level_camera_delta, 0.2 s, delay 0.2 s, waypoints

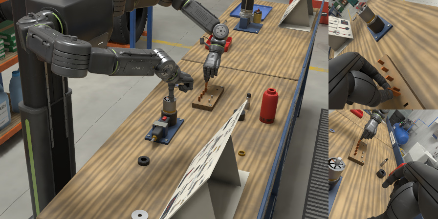R 76 713 1380, 7 99 16, 66 -16 74, 38, tips 12 4 105, 12 73 105, 5 37 62, -8 34 55, -18 33 50. L 213 845 1782, 0 100 0, 38 0 93, 0, tips 13 -33 104, 14 -45 105, 5 -37 57, -8 -34 51, -18 -33 46. Base. Camera 920, 2 49 87, 100 -4 0

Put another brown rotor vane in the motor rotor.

R500500500500499500501t500500500i500500500m500500499r500500498l500500500 L451450414497516503500t501496498i501505498m500500499r500499498l500499499 B500500500
